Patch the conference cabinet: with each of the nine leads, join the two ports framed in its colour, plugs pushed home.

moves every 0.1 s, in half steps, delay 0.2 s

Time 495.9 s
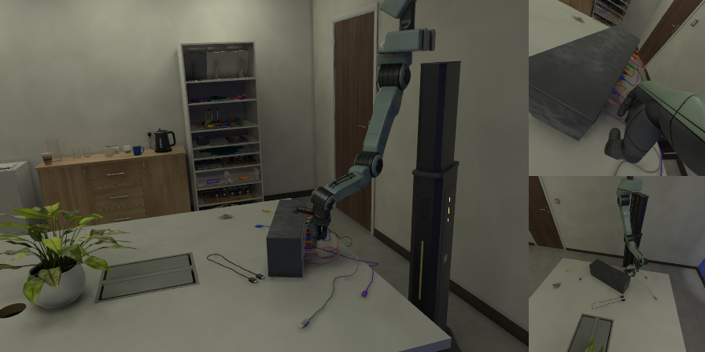C514 R537664621488599489509512599016t522532629i523581630m508552590r487548580e603596660

R478426433493468506500
R480424433493468506500
R480424433493468506500
R481426430494466508500
R484426432494466508500
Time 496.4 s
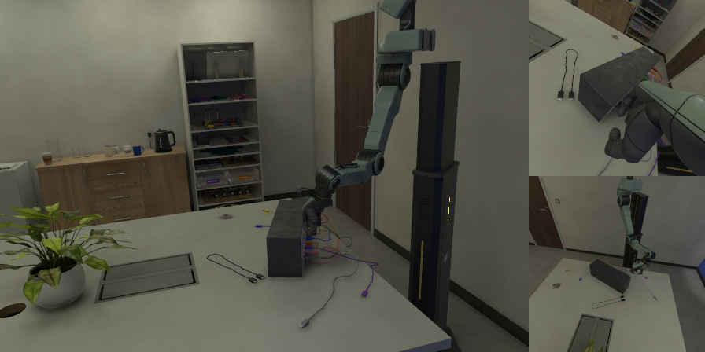C514 R532644604488597479480518596015t522532629i523581630m508552590r487548580e602592653

R486426431496466507500
R486424431497466509500
R486426431497466511500
R490428430500466513500
R490428432500468513500
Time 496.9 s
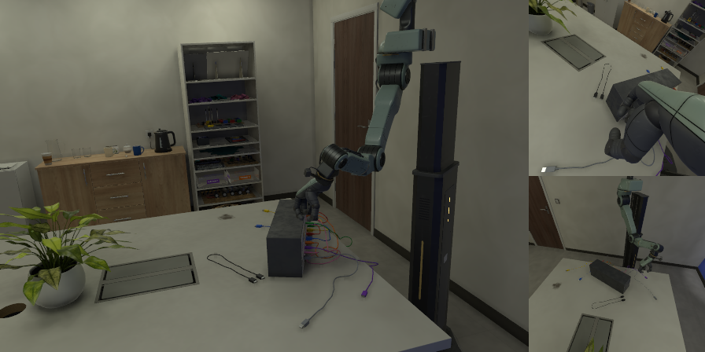C514 R527621582489595472445518582015t522532629i523581630m508552590r487548580e601585644

R492430431500468513500
R493432433500466515500
R495432433500466515500
R496438438502470514500
R497448447502474514500
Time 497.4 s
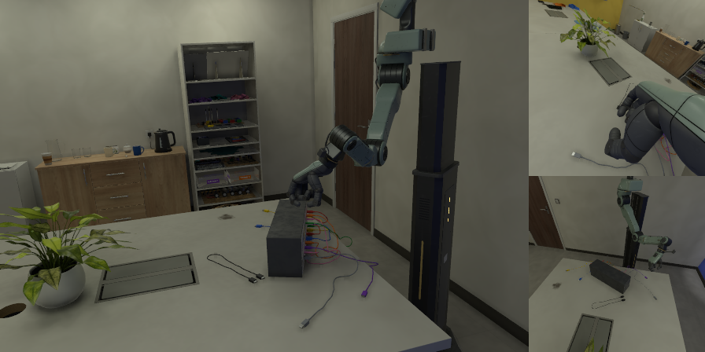C514 R525604565487594469422510562015t522532629i523581630m508552590r487548580e600577635

R498462459501480512500
R500474473500488508500
R500486487499494504500
hold
hold
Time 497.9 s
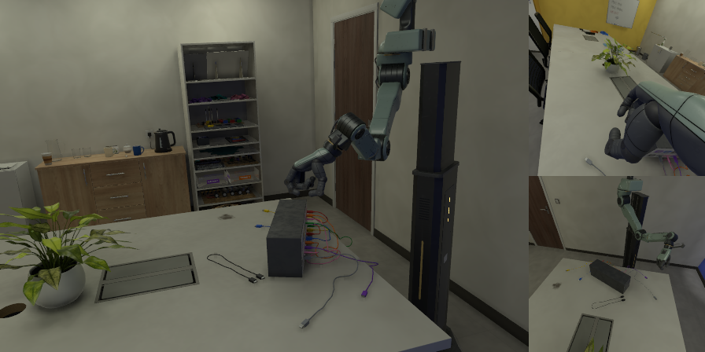C514 R524592552484594469411500546015t522532629i523581630m508552590r487548580e601572630

hold
R500502500
R500506500e500508500
R501514502e500516500
R501520502e500522500
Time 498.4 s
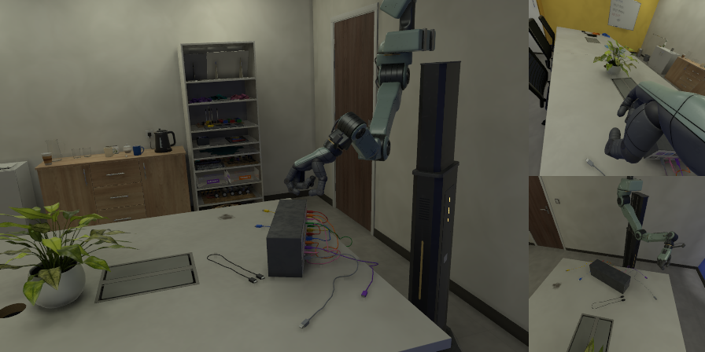C514 R524593552484593468411500546015t522532629i523581630m508552590r487548580e601573630

R500526500e500526500
R500532500e500532500
R500536500e500538500
R500542500e500542500
R500548500e501544502
